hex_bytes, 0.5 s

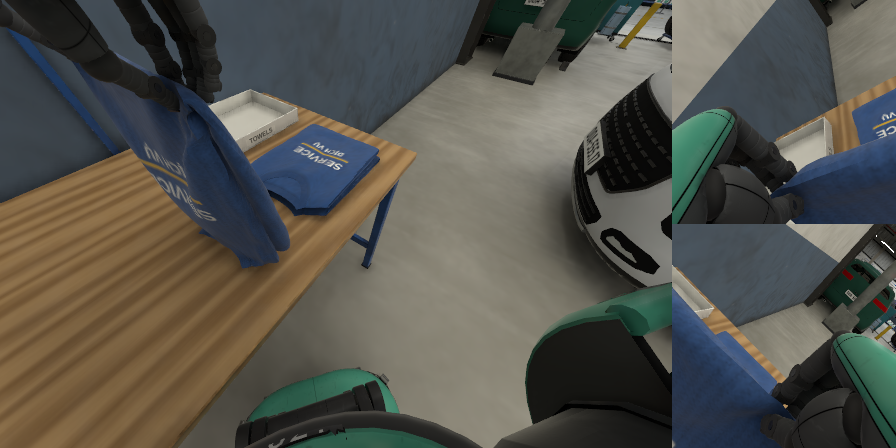R -145 91 229, 9 93 36, 24 -37 90, 1, tips 19 35 124, 21 53 126, 2 49 126, -13 47 122, -28 49 109. L -319 91 348, 13 93 35, -34 37 -86, 3, tips 14 -34 124, 22 -52 126, 3 -52 126, -13 -49 122, -28 -49 110. Base. Head -15 42. Camera 447, 3 78 62, 100 -4 0

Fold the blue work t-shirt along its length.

800800800800800800FFF800800800800800800800800800800800800800800800800800800800800800FFF800800800800800800800800800800800800800800800800800800800800
